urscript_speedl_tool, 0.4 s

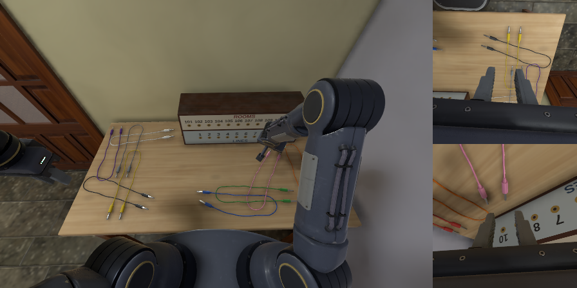R 257 654 493, 27 87 41, -84 1 55, 29. L -389 390 194, 1 99 10, -100 0 4, 29. Base. Head 0 52. Camera 773, 0 79 61, 100 0 0

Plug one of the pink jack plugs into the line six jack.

speedl(in_tool([-0.003, 0.007, 0.016, 0.01, 0.00, 0.04]), a=5) # right
rq_move(188) # right
speedl(in_tool([0.001, 0.000, 0.000, 0.00, 0.00, 0.00]), a=5) # left
rq_move(188) # left
set_base([0.000, 0.000, 0.000])
set_head([0.00, 0.00])
